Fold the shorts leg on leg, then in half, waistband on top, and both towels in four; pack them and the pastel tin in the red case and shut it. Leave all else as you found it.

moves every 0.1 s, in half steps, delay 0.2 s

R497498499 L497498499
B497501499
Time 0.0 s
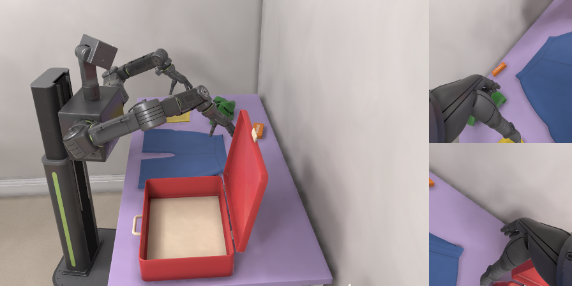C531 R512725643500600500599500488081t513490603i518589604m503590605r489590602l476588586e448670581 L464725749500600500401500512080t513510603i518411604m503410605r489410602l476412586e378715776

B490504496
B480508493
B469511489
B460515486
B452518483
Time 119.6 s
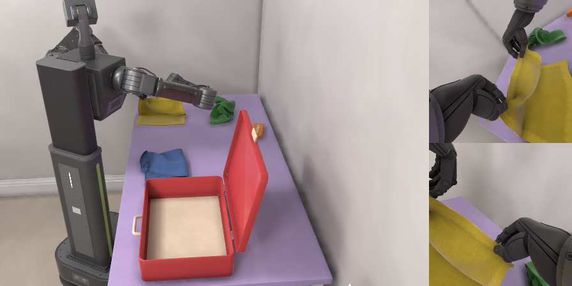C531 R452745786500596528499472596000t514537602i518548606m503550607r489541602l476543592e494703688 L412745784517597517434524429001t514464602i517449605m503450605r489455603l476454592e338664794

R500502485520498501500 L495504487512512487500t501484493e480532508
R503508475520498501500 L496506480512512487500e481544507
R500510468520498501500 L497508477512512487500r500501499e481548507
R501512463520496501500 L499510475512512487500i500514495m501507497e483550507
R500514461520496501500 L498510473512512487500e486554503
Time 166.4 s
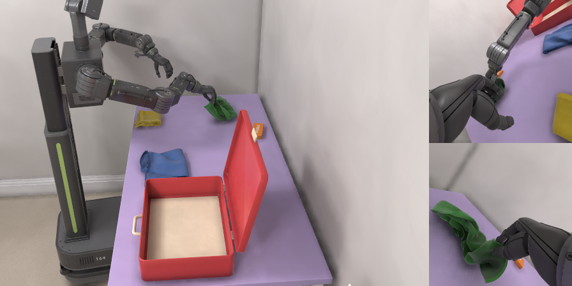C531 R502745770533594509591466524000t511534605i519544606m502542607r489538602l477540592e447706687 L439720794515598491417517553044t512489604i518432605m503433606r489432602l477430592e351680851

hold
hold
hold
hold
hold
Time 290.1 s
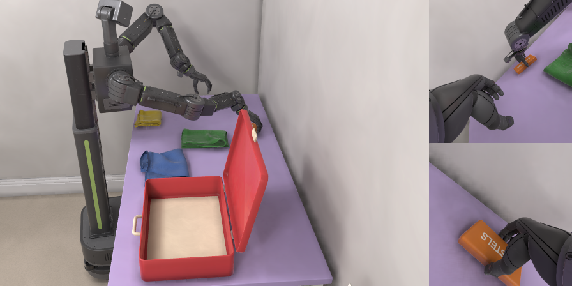C531 R553771739503600500600497493050t513503605i518565605m503565605r489564602l477566592e479712684 L491736777514599499401514507043t512489604i518433605m503432606r489432602l477431592e427652831

hold
hold
hold
hold
R499498498t499514500i500493499m500496499r501497500
R499500496t500501500i500499500m500499500r500499500
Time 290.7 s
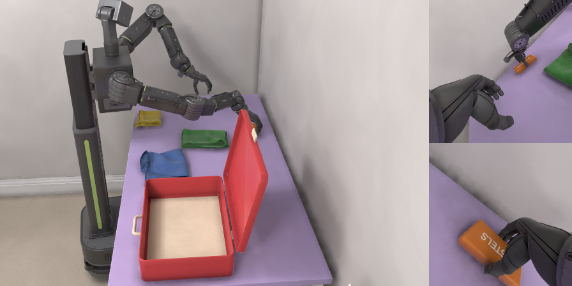C531 R553771739502600500600498493050t512502605i518565605m503565605r490564603l477566592e479712684 L491736777514599499401514507043t512489604i518433605m503432606r489432602l477431592e427652831

R499504498t500499500i500501500m500501500r500501500l500501500
R497508497t500499500i500502500m500502500r500502500l500502500
R497510499t500499500i500503500m500503500r500503500l500503500
R497508499t500498500i500503500m500503500r500503500l500503500
R497504499t500498500i500503500m500503500r500503500l500503500
R497502499500498500500t500499500i500507500m500507500r500507500l500505500
Rt500502500m500507500r500508500l501505500
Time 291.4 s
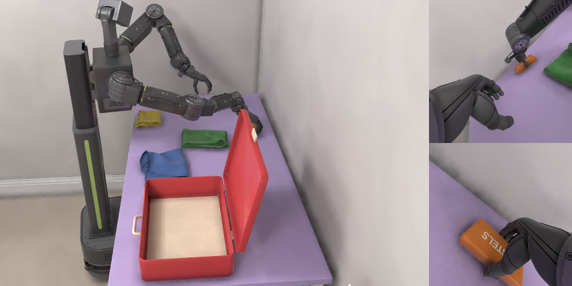C531 R553772739502600500600498493057t512498604i518569605m503568605r489568603l477570592e479713684 L491736778514599499401514507043t512489604i518433605m503432606r489432602l477431592e427652831

Rt500504500
Rt500505500l500503499
hold
hold
Rt500502500
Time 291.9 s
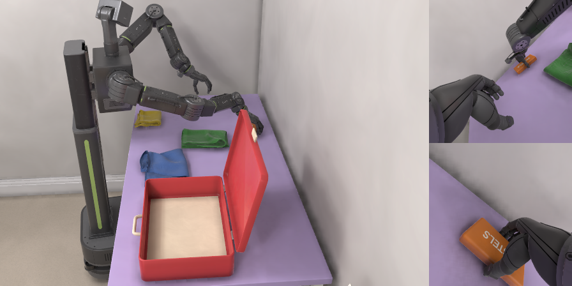C531 R553773739502600500600498494061t513502604i518575605m503576605r489576603l477576591e479713684 L491736777514599499401514507043t512489604i518433605m503432606r489432602l477431592e427652831

Rt500503500i500498500m500498500r500499500l500498500
R497496499500502500500t500506500i500495500m500495500r500496500l500495500
Rt500506500i500495500l500496500
Rt500506500i500495500m500495500r500496500l499499499
Rt500500501i499500500m500495500r500495500l499506499
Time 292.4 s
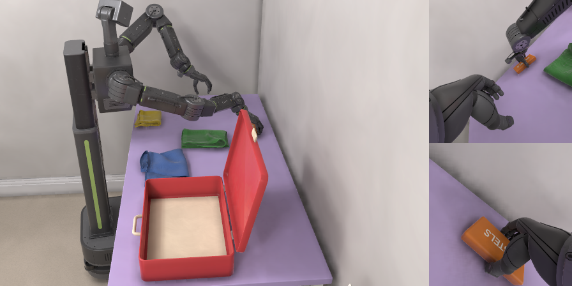C531 R553772739502600500600498493053t513506604i518571605m503572605r489573603l478570593e479713684 L491736777514599499401514507043t512489604i518433605m503432606r489432602l477431592e427652831

Rm500495500
Rt500509500i500496500m500499500r500495500
Rt501520498i500491500m500498500l500503499
Rt501528495i500487499m500496499r500497499l500501500
Rm500494499r500496499
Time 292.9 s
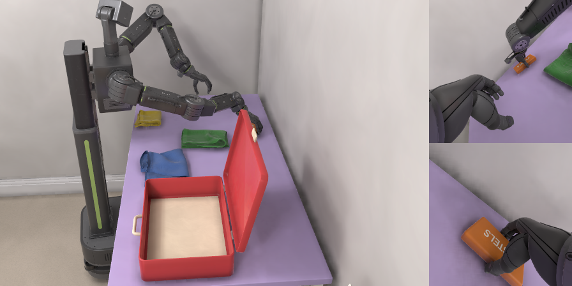C531 R553772739502600500600498493051t513506605i517570605m503570605r489568603l477574592e479713684 L491736777514599499401514507043t512489604i518433605m503432606r489432602l477431592e427652831

Ri500486498m500493498
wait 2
R497488497t500525496m501493499 Lm500501500
R497478497 L498500501e501512508
R495466498 Le501518513
R495462498 L499500503500498500500e500522515
R494458500500498500500 L499500503e499522513
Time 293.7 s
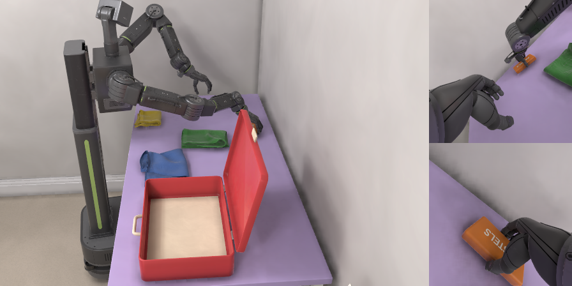C531 R553771739502600500600498493050t514508605i518570605m504570605r489569602l477574592e479712683 L491736778514599499401514507043t512489604i518433605m503433606r489432602l477431592e427653832

R491458499500494500500 L497500503e499520513
R490460496500488500500 L497500503500498500500e500520511
R488460492502484499500 L497500503m500499500e500520511
R482462488502480499500 L497502503501498502500e499522513
R480462482502476499500 L499502503501496502500t500501500r500499500l500499500e501522513
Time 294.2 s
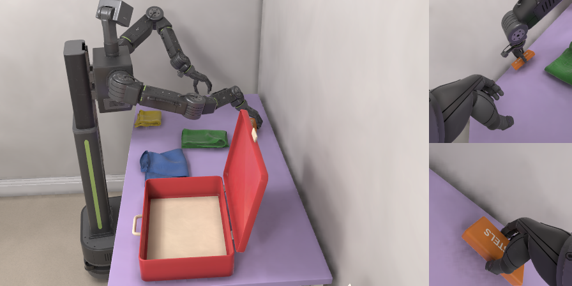C531 R552763739502600500600498497050t514508605i518570605m504570605r489569602l477574592e481709679 L491736779514599499401514506043t512489604i518433605m503433606r489432602l477431592e427656835

R476462477500474500500 L500502504e502524510
R473464474500474500500 L500502504e500520511
R469464469500472500500 L498502505500498500500e498520512
R465464466500470500500 L498502505500496500500i500499500e498520512
R464466463500470500500 L498502505e498522512
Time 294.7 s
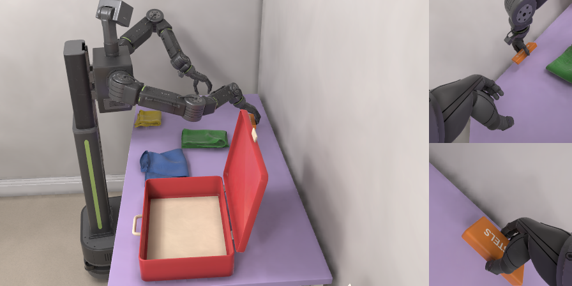C531 R548756735503600500599497513050t514508605i518570605m504570605r489569602l477574592e480706667 L491737780513599500401513504044t512489604i518433605m503432606r489432602l477430592e426661838

R463468461500468500500 L498502505501496502500m500499500e498522512
R464470463500468500500 L498502507e499522509
R464472465500466500500 L498504507499496503500t500501500r500499500e499520509
R465472466500466500500 L498502507e497520510
R463472467500466500500t499525496r501496500 L497502508500496500500i500499500l500499500e497520510
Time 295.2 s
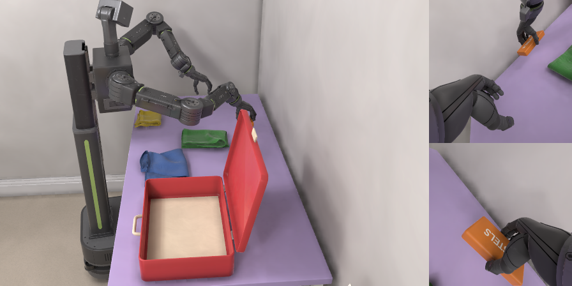C531 R541750728503600501594496535050t513508605i518570605m504570605r489569602l477574592e478703653 L491737781512599500401512502045t512489604i518432605m503431606r489432602l477430592e426665840

R463472467501466502500 L498502507500496500500
R463474467501466502500 L498502507m500499500
R465474466501468502500 L498504507501496502500
R465476466500468500500 L498502507r501499500
R465476466500468500500 L498502507501496502500
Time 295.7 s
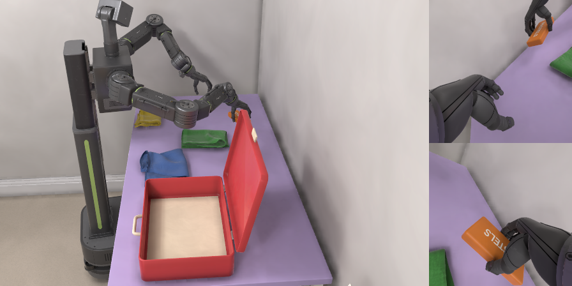C531 R534745721503600502583497556050t513507605i518570605m504570605r490569602l477574592e473700642 L491738782511599500401511499046t512490604i518431605m503431605r489431602l476429592e425667842

R463478467500468500500 L498502507t501501500i500499500r500499500
R464478469500468500500 L498502507500496500500
R465480471500468500500 L498502507t500501500l500499500
R467482470499470503500 L498502507500496500500
R467484470499472503500 L497502508
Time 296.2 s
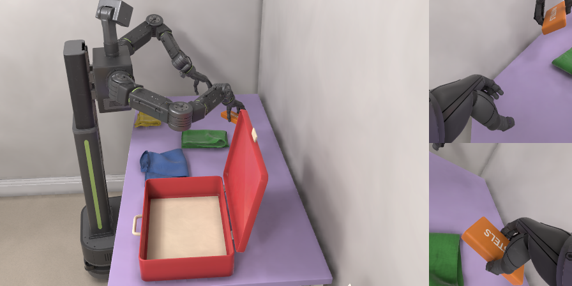C531 R527740715503600503568496573050t512507605i518570605m504570605r490569602l477574592e468698633 L491739784510599500401510497047t513491604i518430605m503431605r489430602l476428592e425668842

R469486471499474503500 L498502505501498502500
R471488475500474500500 L498502505501498502500m500499500
R471490477500474500500 L498502505
R471490477500476500500t501525496m500493499 L498502505500496500500
R474490478500478500500 L498502505
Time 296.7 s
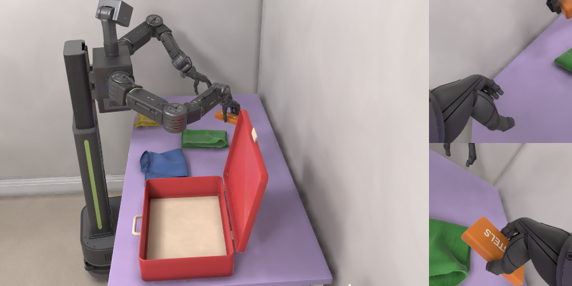C531 R521738709502600502553497585050t512507605i518570605m504570605r490569602l477574592e464697628 L491739785510600501401510495048t513491605i518430605m503430605r489430602l476427592e424668842

R477492479500480500500
R478494483500482500500 L497500503500498500500
R479496485498484501500 L497500503t500501500i500499500r500499500
R481496486499486503500 L498500505
R485496489500490500500
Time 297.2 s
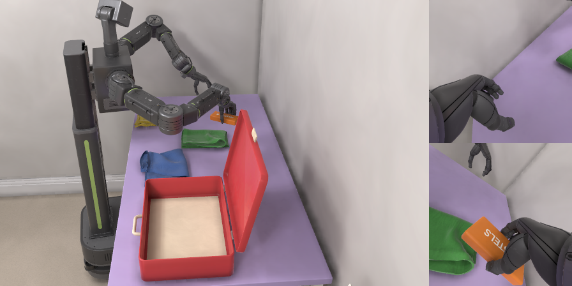C531 R516737705502600503539497592050t513507605i518570605m504570605r490569602l477574592e461697624 L491740786509600501401510493048t512491605i518430605m503430605r489430602l476427592e424668842

R491496493500492500500
R494498496500496500500t502525496 L498500501
hold
hold
hold
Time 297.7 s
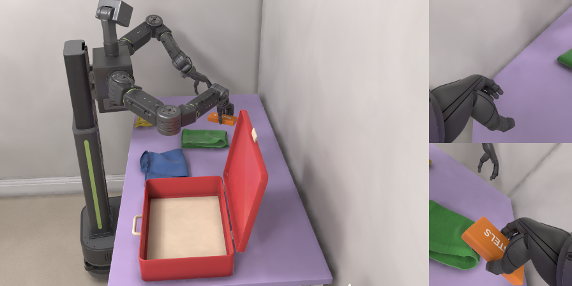C531 R514736703501600503534497594050t513507605i518570605m504570605r490569602l477574592e460697623 L491740786509600501401509493049t512492605i518430605m503430605r489429602l476427592e424669842

hold
B497495498
B492488496
B485478493
B479470489
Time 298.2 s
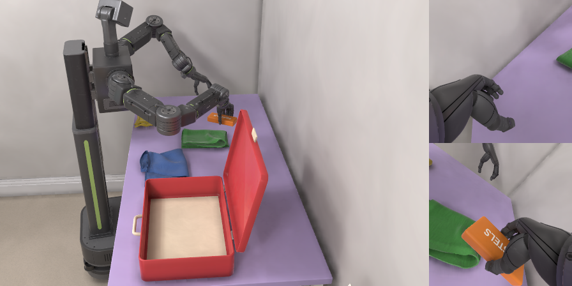C531 R514737701501600502534498594050t514507605i518570605m504569605r490569602l477574592e458697620 L491741784509600500401509493049t512492605i518430605m503430605r489429602l476427592e424669840

B474462486
L498496494501500502500 B470456484
B467451483
B464447481
L497498499 B462445480
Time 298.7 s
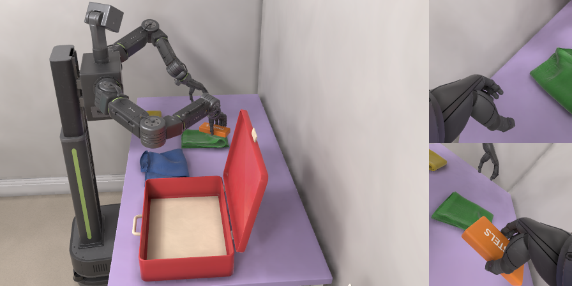C531 R502736670501600502539498592050t514507605i518570605m504569605r490569602l477574592e443697593 L484740754509600500400509498049t512492605i518430605m503430605r489429602l476427592e420668814

B461444480
B462444480
B463446480
R499498503 B465450481
B469455484
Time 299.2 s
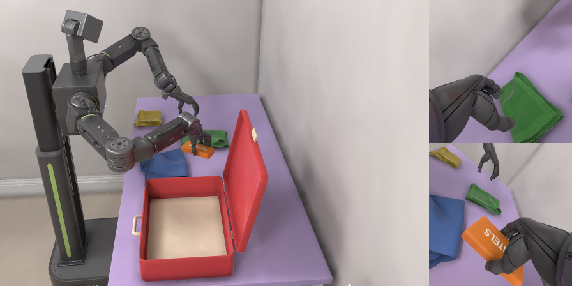C531 R484736627501600503546497589050t514507605i518570605m504569605r490569602l477574592e419697555 L472740713508600500401508506049t512492605i518430605m503430605r489429602l476427592e413668777

B473460486
B478467488
B484476491
B490485495
L500502506 B495493498
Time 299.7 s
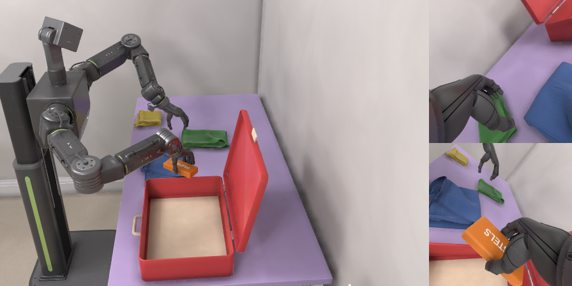C531 R470736599501600503550497587050t514507605i518570605m504569605r490569602l477574592e402697531 L462740685509600500401509511049t512492605i518430605m503430605r489429602l476427592e407668753

hold
hold
hold
hold
R498498494500496500500 L497500499
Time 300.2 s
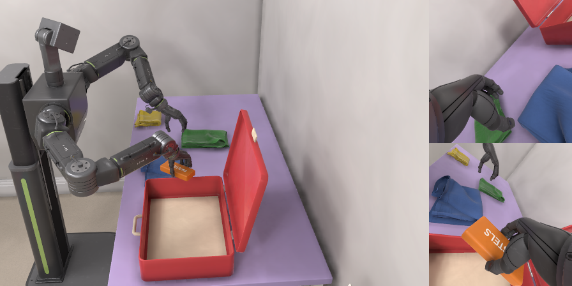C531 R469737598501600502550498586050t514507605i518570605m504569605r490569602l477574592e401697529 L462740684508600499401508511049t512492605i518430605m503430605r489429602l476427592e406668751

R502498493500492500500 L498506501501498502500
R506500489500486500500 L501510502
R507502484500482500500 L503514501500498504500t500499500i499501500r500501500
R509504479500478500500 L502516499500498504500
R509508479500476500500 L502518499500498506500i500501500l501501500
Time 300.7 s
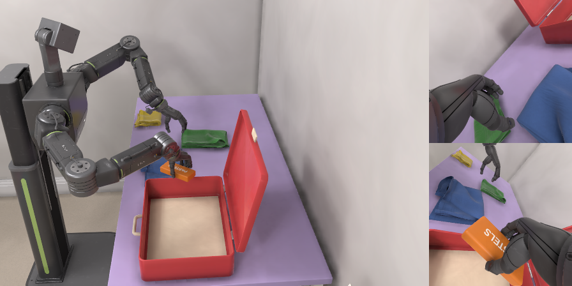C531 R470737596501600502545497589050t514507605i518570605m504569605r490569602l477574592e401697529 L462742684507600500401507510049t512492605i518430605m503430605r489429602l476427592e407669751

R511512478500474500500 L502520499500496506500m500501500
R511518478499472498500 L504522500500496506500t500499500e512516493
R510522481499470498500 L504524500501496508500e514520492
R507528486499468498500t500525496 L504524500501496508500r500501500l500501500e513516490
R507536491500466500500 L504524500501496508500i500501500m500501500e515512488
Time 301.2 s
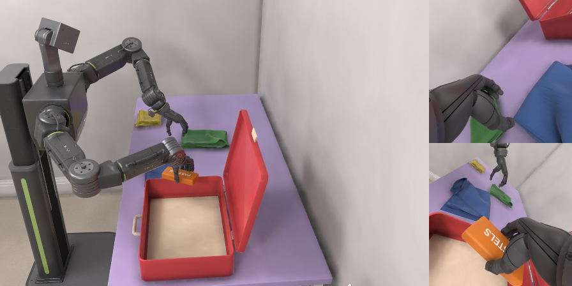C531 R472740591501600502527497596050t514507605i518570605m504569605r490569602l477574592e403699531 L463746684502600500400502508047t513491605i518430605m503430605r489430602l477428592e409671749

R506548493500466500500 L504524500500496506500t500499500r500501500e514508486
R505560496498466501500 L504524499500496506500e515512488
R503570497498468501500 L504524500498496507500r500501500e514510486
R501572497498474501500 L504524499498496507500i500501500m500501500e513510489
R500570500499482498500 L504522500500498506500l500501500
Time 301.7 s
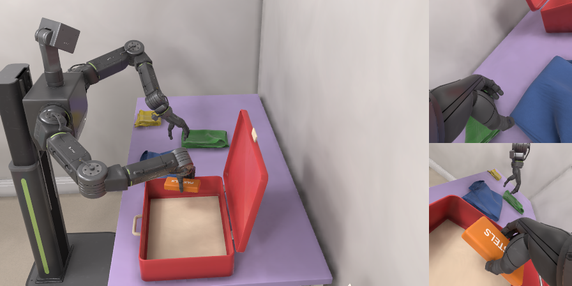C531 R474750590500600502504498600050t514507605i518570605m504569605r490569602l477574592e408703536 L464751683497600500400497505046t513490605i518431605m503431606r489431602l477430592e412674747

R498562501 L503518501500498506500t500499500
R498554501 L501516502500498506500
R498546501 L500512500
R498538501500500500500 L500510500501498504500
R498524501 L500506500501498502500
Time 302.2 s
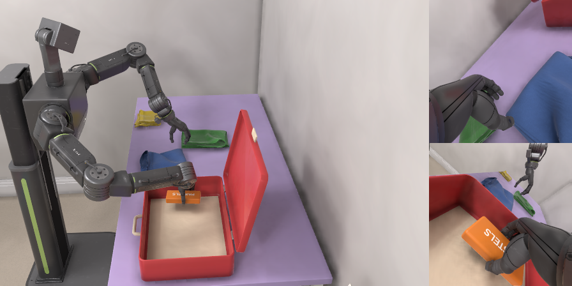C531 R474763589500600502496498600050t514507605i518570605m504569605r490569602l477574592e410709539 L464755683492600500400492504044t513489605i518432605m503432606r489431602l477431592e413675745

hold
hold
hold
hold
hold
hold
